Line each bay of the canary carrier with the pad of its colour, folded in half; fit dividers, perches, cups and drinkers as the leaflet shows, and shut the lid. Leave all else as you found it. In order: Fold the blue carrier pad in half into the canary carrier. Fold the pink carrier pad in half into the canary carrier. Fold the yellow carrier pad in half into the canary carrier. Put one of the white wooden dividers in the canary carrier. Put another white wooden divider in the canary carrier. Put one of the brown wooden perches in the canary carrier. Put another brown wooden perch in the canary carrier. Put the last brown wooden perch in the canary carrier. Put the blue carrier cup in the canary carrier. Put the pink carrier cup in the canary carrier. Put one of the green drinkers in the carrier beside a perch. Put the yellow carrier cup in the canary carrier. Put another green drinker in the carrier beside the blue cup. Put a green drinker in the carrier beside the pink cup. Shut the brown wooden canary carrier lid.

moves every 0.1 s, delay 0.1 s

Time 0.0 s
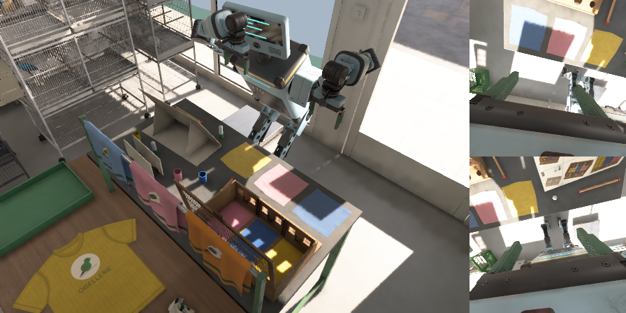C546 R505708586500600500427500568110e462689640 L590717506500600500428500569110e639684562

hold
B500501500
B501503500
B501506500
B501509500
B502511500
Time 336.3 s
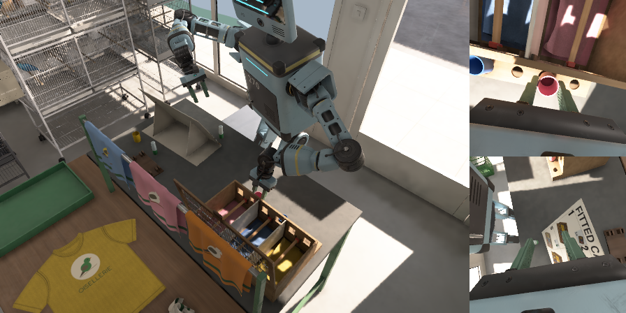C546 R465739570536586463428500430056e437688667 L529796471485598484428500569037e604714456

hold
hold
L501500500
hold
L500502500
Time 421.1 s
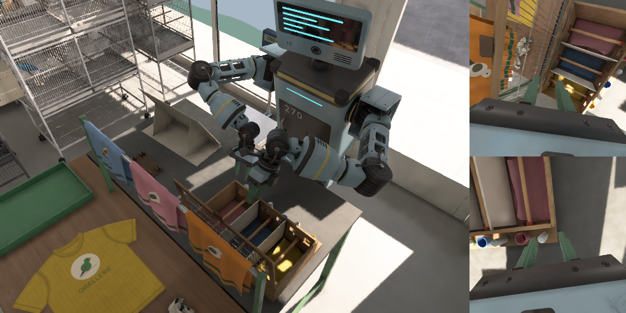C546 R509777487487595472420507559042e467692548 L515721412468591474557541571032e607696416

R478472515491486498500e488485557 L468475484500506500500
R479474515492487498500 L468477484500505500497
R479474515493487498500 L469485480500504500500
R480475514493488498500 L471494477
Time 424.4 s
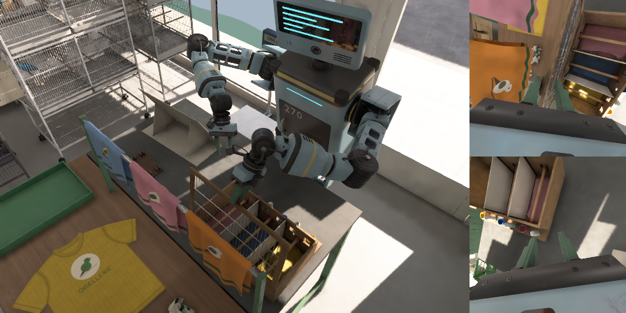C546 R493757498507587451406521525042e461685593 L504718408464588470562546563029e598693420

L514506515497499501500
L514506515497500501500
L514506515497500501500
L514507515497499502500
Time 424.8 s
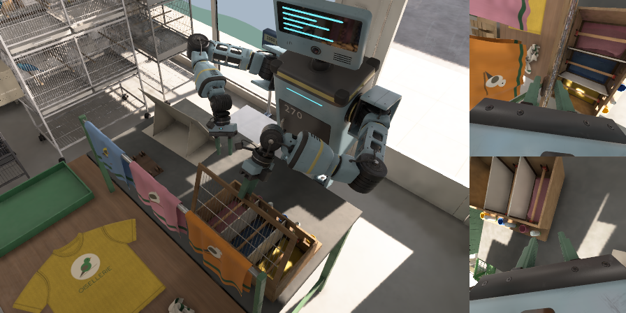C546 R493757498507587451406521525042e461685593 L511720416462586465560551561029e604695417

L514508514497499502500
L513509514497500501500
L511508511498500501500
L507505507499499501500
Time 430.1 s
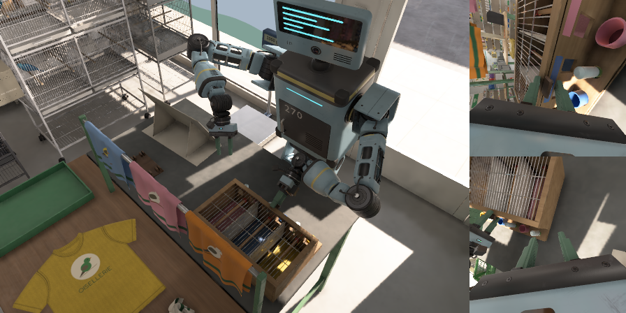C546 R493757498507587451406521525042e461686593 L542782448444552436537585538030e612734420

R499498500500500500504 L503497503501500499503
R499496500500500500512 L506491507501500499507
R499494501 L509484511501501499500
R500493501500500500508e502493502 L509480513503501499509
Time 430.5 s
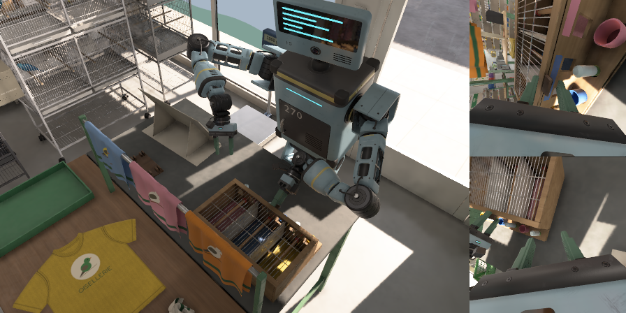C546 R493756498507587451406521525054e461685594 L544780450445553436537585538037e612734420

R500492501 L504476508506501499500
R499492501500500500507 L497473501508501499510
R499494501 L493474493509500497500e506479490
R499493500500500500508 L491475488508499496510e505477491
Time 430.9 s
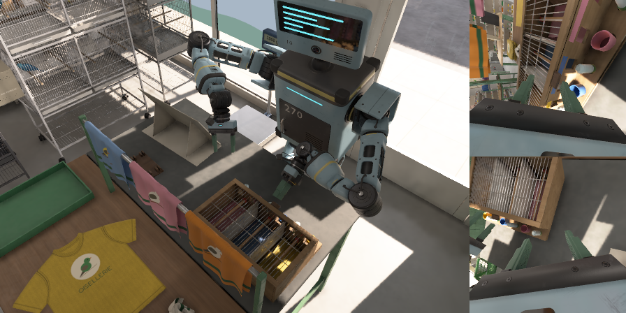C546 R492753499507587451406521525069e462683595 L545770453444559441539581544056e613729419

R499492501 L491476487507498496500e506478492
R499492501500500500507 L492476486506498497510e506479494
R500493501 L492476486506498497500
R499493501500500500508 L491476486507498496510
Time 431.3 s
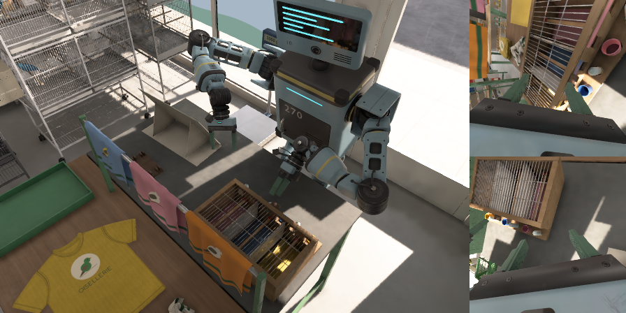C546 R492750499507587451406521525084e463682596 L541759448449568447542573553076e616719415

R499492501 L491475486507498496500
R499493501500500500507 L491476486507498496510
R499493500 L491476486507498496500
R499492500500500500508 L491476486507498497510
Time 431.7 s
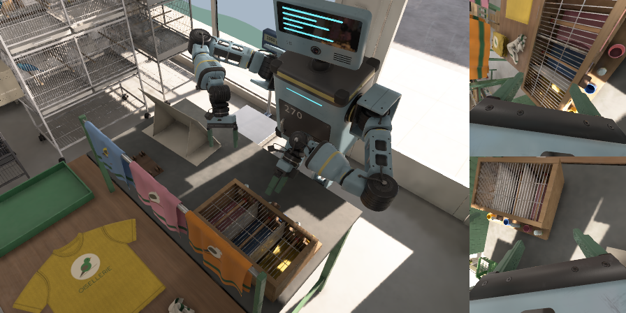C546 R492747500507587451406521525099e463681598 L538749441455576453545564562096e618711414

R499492501 L492476486506498497500
R499493501500500500503 L492477487506498496504
R499495501 L493482490505498497500
R499496500 L495487493503498498500
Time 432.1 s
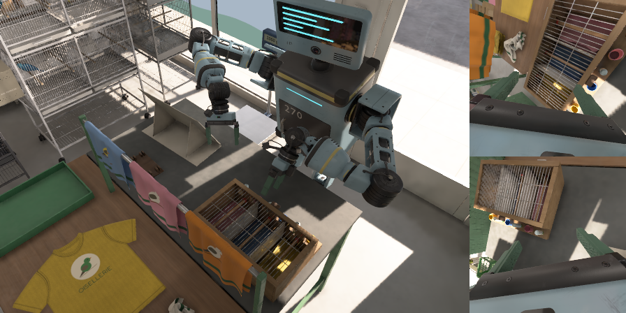C546 R491743500507587451406521525110e464681599 L534738435461583460546555569110e617705413

R500498500 L498494496
hold
hold
hold
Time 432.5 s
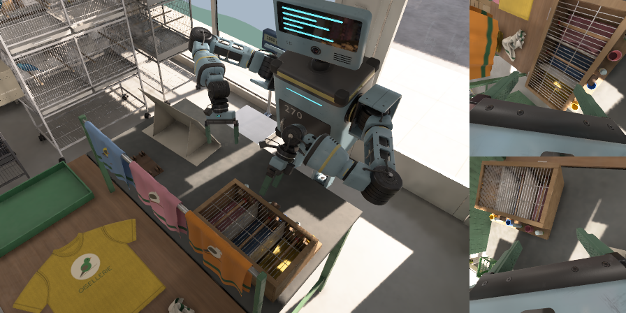C546 R491742500507587451406521525110e464680599 L533735433463585462546552572110e616703413

hold
L500500500
hold
hold
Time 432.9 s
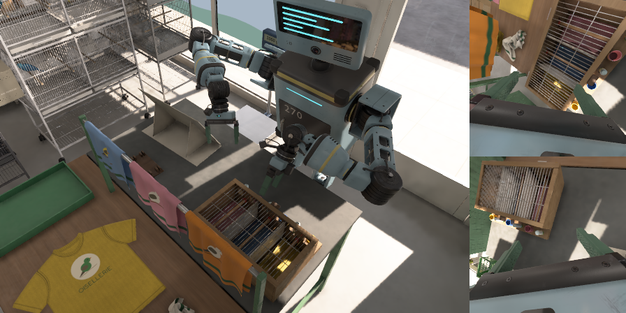C546 R491742500507587451406521525110e464680599 L533735433463585462546553572110e616703413

hold
hold
hold
hold
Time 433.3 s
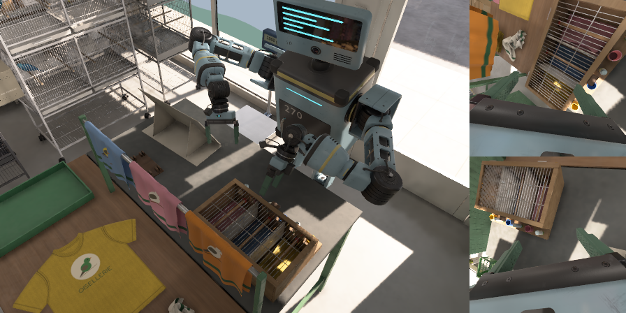C546 R491742500507587451406521525110e464680599 L533735433463585461546553572110e616703413

done
